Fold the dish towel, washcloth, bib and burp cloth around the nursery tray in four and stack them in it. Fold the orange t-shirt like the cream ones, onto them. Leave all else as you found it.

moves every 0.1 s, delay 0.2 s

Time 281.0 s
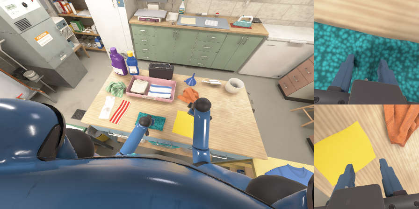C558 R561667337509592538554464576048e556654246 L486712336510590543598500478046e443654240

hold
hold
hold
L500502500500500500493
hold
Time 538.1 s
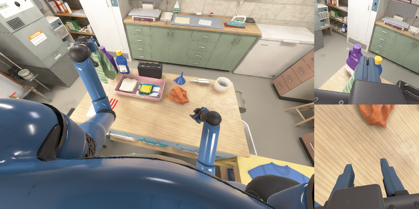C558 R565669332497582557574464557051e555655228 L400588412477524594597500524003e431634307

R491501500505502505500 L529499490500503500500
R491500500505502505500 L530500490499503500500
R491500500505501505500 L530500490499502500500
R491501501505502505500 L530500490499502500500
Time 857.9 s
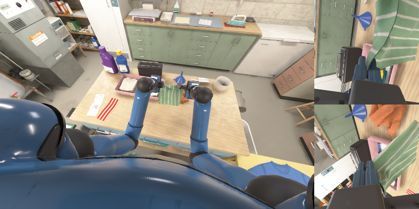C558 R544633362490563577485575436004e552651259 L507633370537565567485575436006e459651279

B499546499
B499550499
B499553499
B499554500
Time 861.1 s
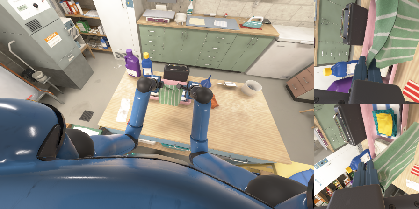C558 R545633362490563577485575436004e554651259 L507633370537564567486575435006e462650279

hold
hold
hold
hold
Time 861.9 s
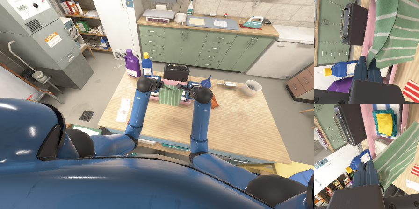C558 R545633362490563577485575436004e554651259 L507633370537564567486575435006e462650279

hold
hold
hold
hold
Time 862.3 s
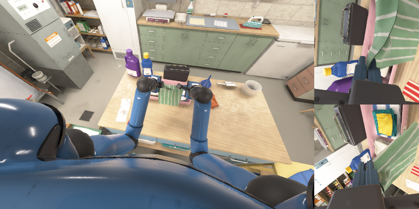C558 R545633362490563577485575436004e554651259 L507633370537564567486575435006e462650279

R502505500 L501505500
R504510499 L501510501500499501500
R505512499499501499500 L502512501
R505513501 L503512502499499501500
R505514502499501499500 L502513504499499501500
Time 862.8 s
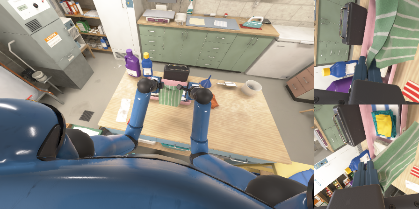C558 R546636361490564577485575436004e554651256 L508635370536565567486575435006e461651277

R505513503 L502513505500499501500
R505513504499501500500 L502513505499499502500
R505512504498501499500 L502510506
R505511505 L503508508500499501500
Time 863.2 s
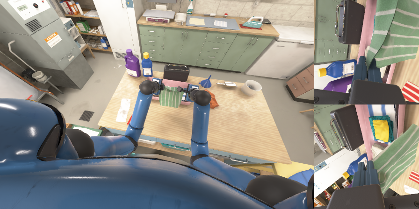C558 R549643363492565576485574435004e555652254 L509642373534567567485574434006e461651276

R504510507499501499500 L502507509
R504509510 L503505512499499500500
R503507512 L503504515
R503505515499500500500 L504503518
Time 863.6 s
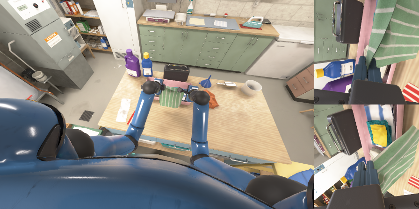C558 R550647366494567574486573433004e555651255 L510645376532567567485573433006e462651278

R504505518 L504504519
R505505520499500501500 L504504520499500501500
R505505520 L504504520
R505504520 L504503519
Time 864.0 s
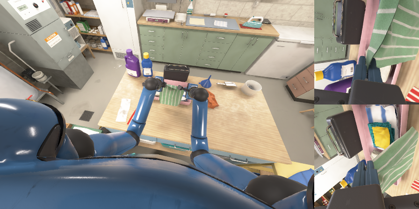C558 R552650373494568573485572432004e556650261 L512647384532568566485572433006e465648284

R504504520 L504503518
R504504519 L504503519
R505504519 L504504519
R505504520 L505504519
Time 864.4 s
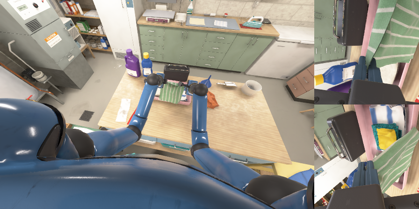C558 R554652382494568573485572432004e556647268 L514649393532569565485572432006e467645290

R504504520 L505504519
R504504520 L504504519
R505504520 L504505519
R505505519 L504506518
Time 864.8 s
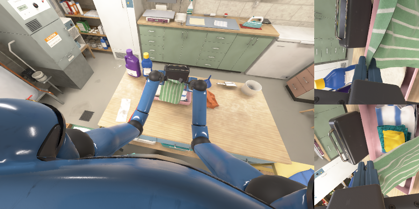C558 R556654391494568573485572432004e557643275 L516651402532569565485572432006e469642296

R504506518 L504506518
R504508517 L504508517
R504509517 L503509516501500499500
R504509517501500499500 L503510516
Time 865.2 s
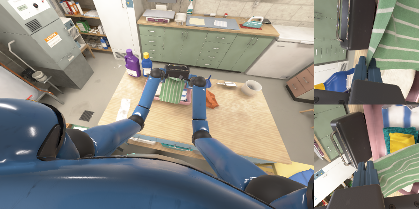C558 R558657400494568573485572432004e558639281 L518654411532569566485572432006e470638302

R504510516 L503510516501500500500
R503511515 L503510515
R503511515 L503511514
R503511513501500500500 L503511513501500500500
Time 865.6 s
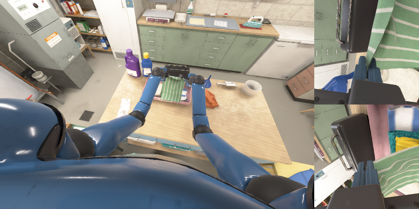C558 R560662408494568574486572432004e559635287 L519659418532568566485573433006e471634307

R503510513 L503511512
R503511512502500500500 L503510511502500499500
R503510511 L502510511503500499500
R503511509502500499500 L502510510
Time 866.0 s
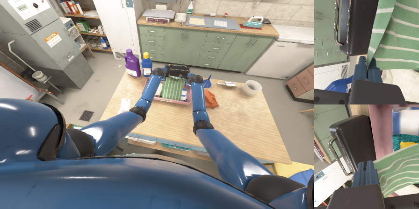C558 R561667415494566575486574434004e559631291 L521665424532566567486574434006e473630310

R502510509503500499500 L502510509502500500500
R502511508503501500500 L502510508503500500500
R502510508 L502510508
R502509508502500499500 L502510507502500499500
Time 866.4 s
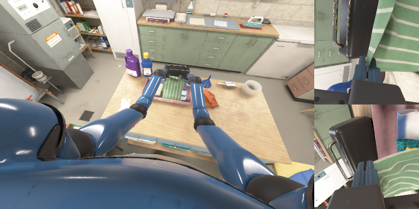C558 R562672419495564577486576436004e560628294 L522669429533564569486576436006e474627314

R502509507 L501508506502500499500
R501509505502500500500 L501509505
R501507504502500500500 L501507505501500500500
R501504502
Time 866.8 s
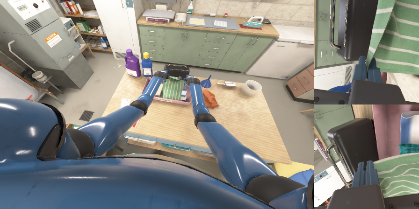C558 R563677422495562578487577438004e560624298 L522674432533562571486578438006e475624317

L500500500501500500500
hold
hold
hold
